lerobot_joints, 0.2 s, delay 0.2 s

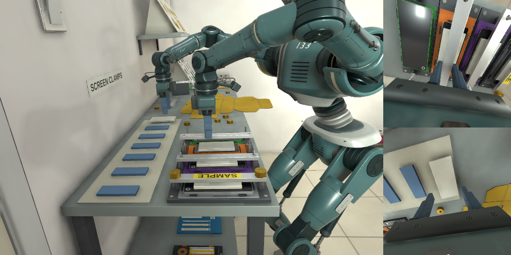R joints 114 39 -125 82 -68 75 51, 535 -266 58, -1 0 -100, -29 -96 0, 66. L joints 117 27 -119 100 -68 71 46, 454 108 70, 0 -1 -100, 29 96 -1, 24. Torso joints 297. Base. Camera 639 795 343, -18 -92 -34, -97 22 -7
{"right_j1.pos": 113.8, "right_j2.pos": 39.2, "right_j3.pos": -125.0, "right_j4.pos": 81.6, "right_j5.pos": -68.1, "right_j6.pos": 74.9, "right_j7.pos": 50.5, "right_grip.pos": 60, "left_j1.pos": 117.0, "left_j2.pos": 27.4, "left_j3.pos": -119.4, "left_j4.pos": 100.3, "left_j5.pos": -68.0, "left_j6.pos": 70.6, "left_j7.pos": 45.9, "left_grip.pos": 21, "t1.pos": 297.0, "forward.pos": 0.0, "left.pos": 0.0, "turn_left.pos": 0.0}

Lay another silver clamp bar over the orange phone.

{"right_j1.pos": 113.8, "right_j2.pos": 39.2, "right_j3.pos": -125.0, "right_j4.pos": 81.7, "right_j5.pos": -68.1, "right_j6.pos": 74.9, "right_j7.pos": 50.6, "right_grip.pos": 60, "left_j1.pos": 116.6, "left_j2.pos": 27.4, "left_j3.pos": -119.6, "left_j4.pos": 100.5, "left_j5.pos": -68.5, "left_j6.pos": 70.1, "left_j7.pos": 46.2, "left_grip.pos": 9, "t1.pos": 297.1, "forward.pos": 0.0, "left.pos": 0.0, "turn_left.pos": 0.0}
